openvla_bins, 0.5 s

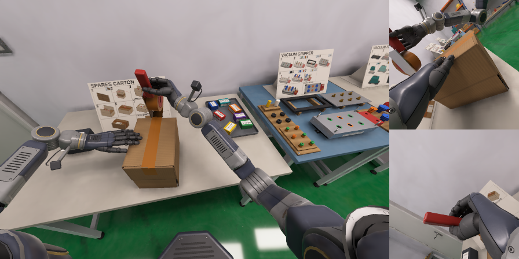R -176 -167 514, -98 -14 -15, 1 -76 65, 16, tips 7 28 124, 21 57 124, 4 62 125, -13 67 122, -27 71 110. L -309 99 594, 37 53 76, -89 43 14, 29, tips 55 -104 74, 27 -143 97, 5 -153 102, -18 -145 97, -40 -123 85. Base. Head -3 47. Camera 1409, 0 -68 -73

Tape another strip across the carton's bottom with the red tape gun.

128 143 99 183 127 128 3 131 128 128 128 128 128 128 128 128 128 129 128 127 128 129 128 128 128 128 128 128 39 128 128 128 127 127 128 128 128 128 128 128 128 128 128 128 128 128 128 128 128
